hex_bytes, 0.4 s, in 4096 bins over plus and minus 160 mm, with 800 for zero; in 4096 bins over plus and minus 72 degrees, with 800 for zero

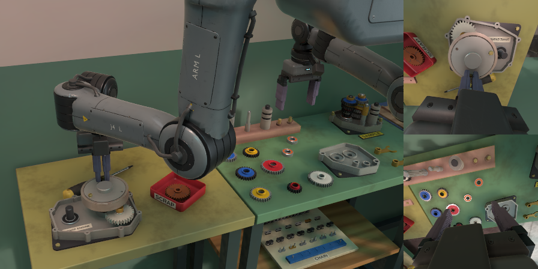R 293 526 1129, 0 100 0, 91 0 41, 94. L -194 591 831, 0 100 0, -97 0 -25, 8. Base. Camera 682, 3 50 87, 100 -5 0

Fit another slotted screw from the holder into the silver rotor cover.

8008008008008008000008027FF7F9802809960D9D800800800
